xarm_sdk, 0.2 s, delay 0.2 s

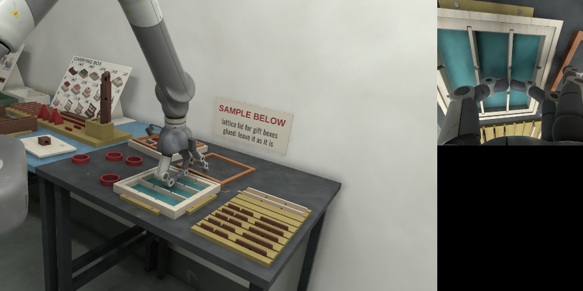R 544 223 24, 12 7 -99, 86 49 14, 1, tips 0 -14 157, 30 110 169, 0 10 158, -30 110 169. Camera 175 -613 447, 49 81 -31, 87 -48 11
arm.set_servo_cartesian([544.4, 222.6, 24.0, 172.1, -0.2, 119.4])
arm.set_gripper_position(4)
arm.move_thumb(0.0, -14.3, 157.2)
arm.move_index(30.3, 109.9, 168.7)
arm.move_middle(0.0, 9.7, 158.2)
arm.move_ring(-30.3, 109.9, 168.7)

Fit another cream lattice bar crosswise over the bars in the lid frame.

arm.set_servo_cartesian([570.3, 199.0, 42.6, 172.1, -0.2, 119.4])
arm.set_gripper_position(62)
arm.move_thumb(0.0, -18.3, 157.6)
arm.move_index(30.3, 121.5, 159.9)
arm.move_middle(0.0, 16.1, 159.7)
arm.move_ring(-30.3, 121.5, 159.9)
